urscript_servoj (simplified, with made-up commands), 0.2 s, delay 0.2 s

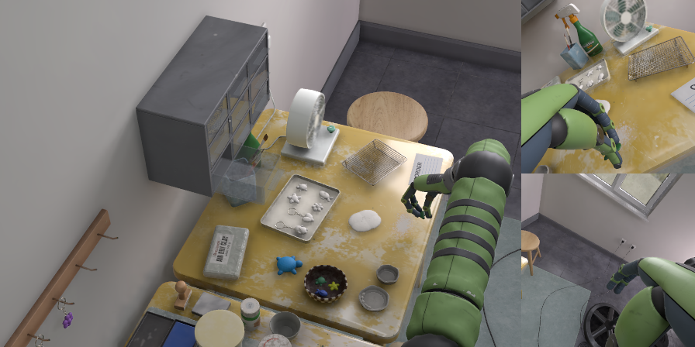R joints -37 32 1 79 -46 57 53, 649 55 581, 0 0 -100, 100 0 0, 118, tips 15 -28 141, 23 110 144, 6 110 144. L joints 3 76 -22 58 132 -55 -59, 741 449 58, 0 3 -100, 12 -99 -3, 11, tips 15 -29 146, 23 -55 144, 6 -55 144. Torso joints 436. Camera -597 139 1563, 60 35 -72, 48 -88 -3
right: servoj([-0.6458, 0.5627, 0.0256, 1.3724, -0.7966, 0.9912, 0.9254])
right: rq_move(0)
right: set_thumb([0.015, -0.028, 0.141])
right: set_index([0.023, 0.110, 0.144])
right: set_middle([0.006, 0.110, 0.144])
left: servoj([0.0448, 1.3259, -0.3901, 1.0117, 2.3115, -0.9535, -1.0215])
left: rq_move(232)
left: set_thumb([0.015, -0.029, 0.146])
left: set_index([0.023, -0.055, 0.144])
left: set_middle([0.006, -0.055, 0.144])
set_torso([0.436])

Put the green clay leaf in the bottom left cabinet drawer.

right: servoj([-0.6459, 0.5623, 0.0252, 1.3742, -0.7972, 0.9898, 0.9266])
left: servoj([0.0084, 1.1231, -0.4325, 1.2621, 2.2471, -0.8697, -1.0239])
left: rq_move(234)
left: set_thumb([0.015, -0.030, 0.146])
left: set_index([0.023, -0.055, 0.143])
left: set_middle([0.006, -0.054, 0.143])
